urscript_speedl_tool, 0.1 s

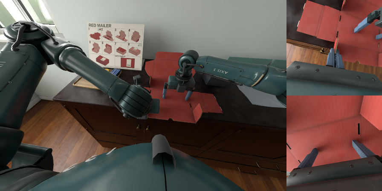R 174 377 355, 0 100 1, 99 0 -13, 110. L 14 342 257, 15 83 54, 99 -8 -14, 2. Base. Head 9 46. Camera 392, 0 72 70, 100 0 0

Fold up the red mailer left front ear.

speedl(in_tool([0.000, 0.000, 0.000, 0.00, 0.00, 0.00]), a=5) # right
rq_move(0) # right
speedl(in_tool([0.073, 0.008, -0.001, 0.12, -0.49, -0.06]), a=5) # left
rq_move(247) # left
set_base([0.000, 0.000, 0.00])
set_head([0.00, 0.00])
